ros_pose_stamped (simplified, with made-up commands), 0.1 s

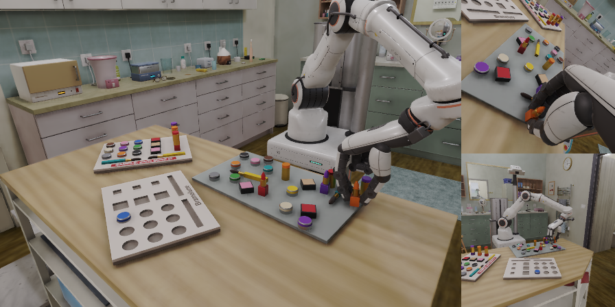R 472 342 38, 0 -1 -100, -12 -99 1, 12, tips 21 49 176, 34 84 178, 9 81 176, -14 57 92, -30 55 83. Base. Camera 1120 524 421, -69 -60 -40, -65 76 -3
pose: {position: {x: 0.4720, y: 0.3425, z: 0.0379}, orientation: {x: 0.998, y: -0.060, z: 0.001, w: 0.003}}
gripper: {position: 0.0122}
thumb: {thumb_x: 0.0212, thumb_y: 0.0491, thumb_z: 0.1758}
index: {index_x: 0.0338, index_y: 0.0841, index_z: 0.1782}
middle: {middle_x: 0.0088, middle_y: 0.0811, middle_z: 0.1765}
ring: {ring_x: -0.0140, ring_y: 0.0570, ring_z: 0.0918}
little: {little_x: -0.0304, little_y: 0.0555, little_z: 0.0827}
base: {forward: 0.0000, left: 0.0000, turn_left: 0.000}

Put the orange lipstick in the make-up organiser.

pose: {position: {x: 0.4727, y: 0.3424, z: 0.0389}, orientation: {x: 0.998, y: -0.059, z: 0.001, w: 0.003}}
gripper: {position: 0.0000}
thumb: {thumb_x: 0.0224, thumb_y: 0.0584, thumb_z: 0.1736}
index: {index_x: 0.0328, index_y: 0.0761, index_z: 0.1762}
middle: {middle_x: 0.0088, middle_y: 0.0790, middle_z: 0.1756}
ring: {ring_x: -0.0140, ring_y: 0.0569, ring_z: 0.0878}
little: {little_x: -0.0294, little_y: 0.0565, little_z: 0.0787}
